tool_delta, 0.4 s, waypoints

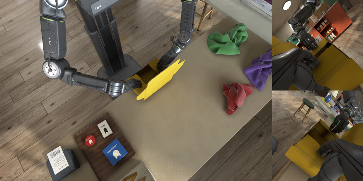R -73 862 377, 2 100 1, 78 -3 63, 70, tips 13 -2 105, 17 81 105, 3 82 105, -10 81 102, -23 81 89. L 114 861 519, -23 94 -24, 74 33 59, 58, tips 13 -4 105, 18 -75 106, 3 -74 105, -10 -75 102, -23 -77 91. Base. Camera 944, -5 92 38, 100 6 0

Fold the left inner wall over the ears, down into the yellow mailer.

R500496508503501501485t500500500i500500500m500488501r500500500l500501499 L490503522483473503499t500499500i500499500m500501501r500503500l500503501 B500500500
